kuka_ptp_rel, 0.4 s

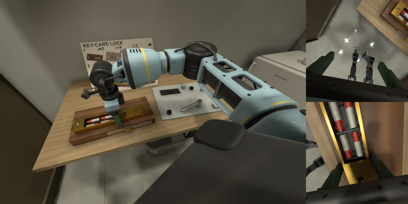R joints 127 31 -98 94 -86 84 -6, 544 -139 62, 0 0 -100, 93 -36 0, 70. L joints 153 39 -88 113 -58 100 -103, 404 154 283, 0 0 -100, 0 -100 0, 110. Torso joints 343. Base. Head -40 43. Camera 198 -54 449, 55 -47 -69, -65 -76 0

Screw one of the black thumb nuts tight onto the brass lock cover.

R: PTP_REL {A1 2.72, A2 1.08, A3 1.89, A4 0.80, A5 2.43, A6 3.16, A7 -0.78}
L: PTP_REL {A1 0.03, A2 -0.01, A3 0.02, A4 0.04, A5 0.03, A6 0.00, A7 0.06}
